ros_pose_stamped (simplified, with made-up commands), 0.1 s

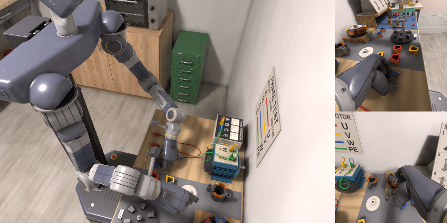R 498 -281 1009, 28 47 -84, 93 -34 12, 9, tips 17 30 106, 18 64 108, 6 44 74, -10 41 66, -21 39 60. L 353 -106 830, -43 -25 -87, -50 87 0, 9, tips 18 -30 106, 18 -64 108, 7 -44 74, -10 -40 66, -21 -39 60. Base. Camera 498 -592 1743, -14 66 -74, 97 23 1
right_pose: {position: {x: 0.4975, y: -0.2812, z: 1.0090}, orientation: {x: -0.776, y: -0.563, z: -0.261, w: 0.112}}
right_gripper: {position: 0.0089}
right_thumb: {thumb_x: 0.0170, thumb_y: 0.0300, thumb_z: 0.1064}
right_index: {index_x: 0.0176, index_y: 0.0641, index_z: 0.1076}
right_middle: {middle_x: 0.0065, middle_y: 0.0437, middle_z: 0.0739}
right_ring: {ring_x: -0.0097, ring_y: 0.0405, ring_z: 0.0659}
right_little: {little_x: -0.0214, little_y: 0.0391, little_z: 0.0596}
left_pose: {position: {x: 0.3532, y: -0.1058, z: 0.8295}, orientation: {x: 0.250, y: -0.933, z: 0.067, w: 0.249}}
left_gripper: {position: 0.0095}
left_thumb: {thumb_x: 0.0175, thumb_y: -0.0297, thumb_z: 0.1062}
left_index: {index_x: 0.0177, index_y: -0.0644, index_z: 0.1082}
left_middle: {middle_x: 0.0065, middle_y: -0.0438, middle_z: 0.0744}
left_ring: {ring_x: -0.0098, ring_y: -0.0401, ring_z: 0.0662}
left_little: {little_x: -0.0210, little_y: -0.0387, little_z: 0.0597}
base: {forward: 0.0000, left: 0.0000, turn_left: 0.000}

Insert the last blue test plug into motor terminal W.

right_pose: {position: {x: 0.4973, y: -0.2811, z: 1.0092}, orientation: {x: -0.776, y: -0.563, z: -0.261, w: 0.112}}
right_gripper: {position: 0.0090}
right_index: {index_x: 0.0175, index_y: 0.0638, index_z: 0.1076}
right_middle: {middle_x: 0.0065, middle_y: 0.0436, middle_z: 0.0732}
right_ring: {ring_x: -0.0097, ring_y: 0.0405, ring_z: 0.0654}
right_little: {little_x: -0.0210, little_y: 0.0392, little_z: 0.0589}
left_pose: {position: {x: 0.3513, y: -0.1072, z: 0.8160}, orientation: {x: 0.242, y: -0.935, z: 0.065, w: 0.250}}
left_gripper: {position: 0.0097}
left_thumb: {thumb_x: 0.0174, thumb_y: -0.0294, thumb_z: 0.1066}
left_index: {index_x: 0.0177, index_y: -0.0643, index_z: 0.1081}
left_middle: {middle_x: 0.0065, middle_y: -0.0434, middle_z: 0.0737}
left_ring: {ring_x: -0.0099, ring_y: -0.0404, ring_z: 0.0655}
left_little: {little_x: -0.0207, little_y: -0.0386, little_z: 0.0597}
base: {forward: 0.0000, left: 0.0001, turn_left: 0.000}
